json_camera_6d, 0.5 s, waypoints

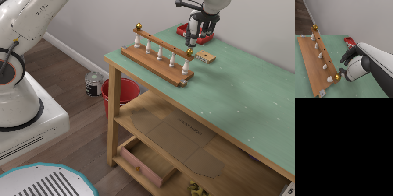R 179 -217 1088, -12 76 63, 11 -63 77, 23, tips 23 51 174, 34 95 178, 9 95 178, -14 57 93, -30 55 85. Camera 1462, 11 -76 -64
{"arm": {"position": [0.179, -0.217, 1.088], "rotation": [-0.986, -0.164, 0.004, 0.107, -0.626, 0.773], "gripper": 0.023, "thumb": [0.023, 0.051, 0.174], "index": [0.034, 0.095, 0.178], "middle": [0.009, 0.095, 0.178], "ring": [-0.014, 0.057, 0.093], "little": [-0.030, 0.055, 0.085]}}

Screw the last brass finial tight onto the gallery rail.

{"arm": {"position": [0.173, -0.200, 1.069], "rotation": [-0.987, -0.159, 0.004, 0.104, -0.628, 0.771], "gripper": 0.044, "thumb": [0.018, 0.028, 0.178], "index": [0.034, 0.095, 0.178], "middle": [0.009, 0.095, 0.178], "ring": [-0.014, 0.057, 0.093], "little": [-0.030, 0.056, 0.084]}}
